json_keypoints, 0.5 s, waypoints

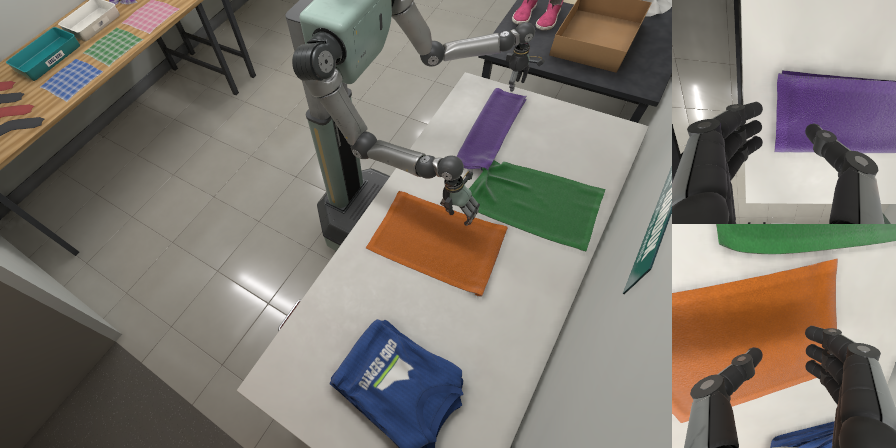R 628 -255 938, 24 1 -97, 97 -2 23, 50, tips 0 -35 145, 23 33 147, 0 33 147, -23 33 147. L 523 508 877, 7 -5 -100, 3 -100 5, 51, tips 0 35 145, 23 -33 147, 0 -34 147, -23 -33 147. Base. Camera 888 -1089 2266, -39 37 -84, 82 56 -14
{"right": {"points": [599.7, -256.1, 1054.9, 593.7, -254.4, 930.0, 662.1, -256.0, 946.5], "thumb": [0.0, -34.7, 145.1], "index": [23.0, 32.7, 146.9], "middle": [0.0, 33.4, 146.7], "ring": [-23.0, 33.1, 146.7]}, "left": {"points": [514.3, 514.3, 996.5, 524.0, 473.3, 878.8, 521.9, 543.7, 875.2], "thumb": [0.0, 34.6, 144.7], "index": [23.0, -32.8, 146.8], "middle": [0.0, -33.6, 146.7], "ring": [-23.0, -32.9, 146.7]}, "base": [0.0, 0.0, 0.000]}

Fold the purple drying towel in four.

{"right": {"points": [599.6, -256.4, 1054.9, 593.6, -254.6, 930.0, 662.0, -256.2, 946.5], "thumb": [0.0, -35.3, 145.2], "index": [23.0, 33.3, 147.0], "middle": [0.0, 34.0, 146.1], "ring": [-23.0, 33.2, 146.5]}, "left": {"points": [516.5, 504.0, 942.6, 517.2, 457.5, 826.5, 515.4, 528.3, 819.9], "thumb": [0.0, 35.5, 144.9], "index": [23.0, -33.2, 146.5], "middle": [0.0, -34.2, 146.2], "ring": [-23.0, -33.4, 147.0]}, "base": [0.0, -0.2, 0.000]}
